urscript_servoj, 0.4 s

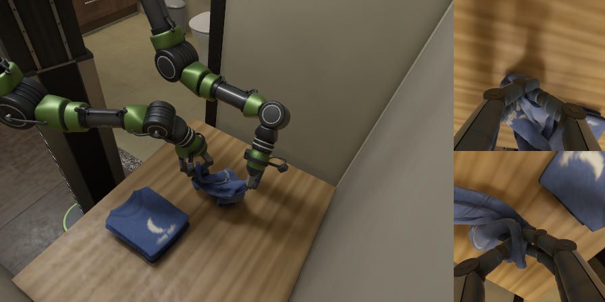R joints -43 9 86 10 -52 165, 454 155 185, 5 6 -100, -57 -82 -8, 2, tips 0 -23 143, 12 -5 143, -12 -2 144. L joints 12 20 72 40 -86 98, 605 264 186, 0 0 -100, 35 -94 0, 0, tips 0 4 144, 12 5 144, -12 -6 147. Torso joints 832. Base. Camera 895 -209 903, -45 52 -73, 68 72 9
servoj([-0.7587, 0.1601, 1.5008, 0.1761, -0.9019, 2.8777]) # right
rq_move(251) # right
set_thumb([0.000, -0.023, 0.143]) # right
set_index([0.012, -0.005, 0.143]) # right
set_middle([-0.012, -0.002, 0.144]) # right
servoj([0.2139, 0.3542, 1.2530, 0.6915, -1.5030, 1.7061]) # left
rq_move(255) # left
set_thumb([0.000, 0.004, 0.144]) # left
set_index([0.012, 0.005, 0.144]) # left
set_middle([-0.012, -0.006, 0.147]) # left
set_torso([0.832])
set_base([0.000, 0.000, 0.0000])

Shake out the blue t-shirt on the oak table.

servoj([-0.7614, 0.1587, 1.5191, 0.1716, -0.9174, 2.8848]) # right
rq_move(255) # right
set_thumb([0.000, 0.007, 0.129]) # right
set_index([0.012, -0.024, 0.131]) # right
set_middle([-0.012, -0.023, 0.131]) # right
servoj([0.2187, 0.3516, 1.2730, 0.6906, -1.5123, 1.7133]) # left
set_thumb([0.000, -0.027, 0.122]) # left
set_index([0.012, 0.025, 0.130]) # left
set_middle([-0.012, 0.024, 0.130]) # left
